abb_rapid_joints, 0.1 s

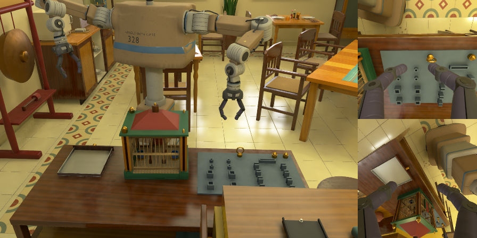R joints 132 60 -124 127 -66 20 -8, 325 -302 359, 7 24 -97, -96 26 0, 69, tips 0 -43 146, 0 42 147. L joints 109 85 -130 115 -70 -7 46, 243 487 196, 0 -1 -100, -29 96 0, 35, tips 0 26 146, 0 -25 147. Torso joints 731. Base. Camera 1515 664 854, -84 -29 -47, -32 95 -1
T_ROB_R: MoveAbsJ [132.3,59.7,-124.4,126.5,-65.8,20.4,-7.8], vmax, fine, tool0;
T_ROB_R: g_MoveTo 69.0;
T_ROB_R: Set_thumb [0.0,-43.1,146.2];
T_ROB_R: Set_index [0.0,42.5,146.8];
T_ROB_L: MoveAbsJ [108.5,84.7,-129.6,115.5,-69.9,-7.2,45.8], vmax, fine, tool0;
T_ROB_L: g_MoveTo 35.1;
T_ROB_L: Set_thumb [0.0,26.4,145.9];
T_ROB_L: Set_index [0.0,-25.3,146.6];
Set_torso [730.7];
Set_base [0.0,0.0,0.0];

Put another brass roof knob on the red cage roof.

T_ROB_R: MoveAbsJ [132.2,59.6,-124.4,126.5,-65.8,20.4,-7.8], vmax, fine, tool0;
T_ROB_R: g_MoveTo 69.3;
T_ROB_R: Set_thumb [0.0,-43.4,146.2];
T_ROB_R: Set_index [0.0,42.8,146.8];
T_ROB_L: MoveAbsJ [104.8,91.3,-131.1,109.9,-65.2,-9.2,40.3], vmax, fine, tool0;
T_ROB_L: Set_thumb [0.0,27.1,145.8];
T_ROB_L: Set_index [0.0,-25.8,146.6];
Set_base [-0.1,0.0,0.0];
